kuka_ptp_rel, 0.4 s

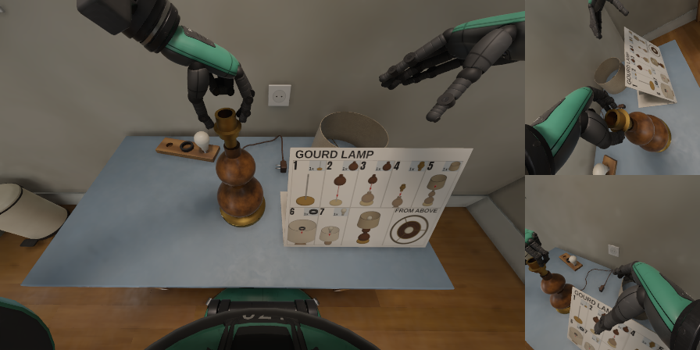R joints 62 95 -33 122 119 -60 31, 422 -240 400, -11 57 -82, 99 17 -1, 96, tips 15 -12 123, 21 106 124, 4 106 125, -13 107 122, -28 104 102. L joints -40 127 66 119 120 -52 -6, 420 69 355, -1 1 -100, -42 91 1, 46, tips 15 -16 125, 24 -77 125, 6 -77 125, -10 -40 62, -22 -40 57. Torso joints 228. Base. Head 0 45. Camera 141 1 550, 60 0 -80, 0 -100 0

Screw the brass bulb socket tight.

R: PTP_REL {A1 -0.02, A2 -0.09, A3 0.01, A4 -0.02, A5 -0.09, A6 -0.02, A7 0.05}
L: PTP_REL {A1 15.17, A2 10.06, A3 -9.73, A4 8.06, A5 -20.86, A6 -3.43, A7 61.73}
L: SET_ring({ring_x 0.1, ring_y 0.0, ring_z 1.4})
L: SET_little({little_x -0.5, little_y -0.2, little_z 1.1})
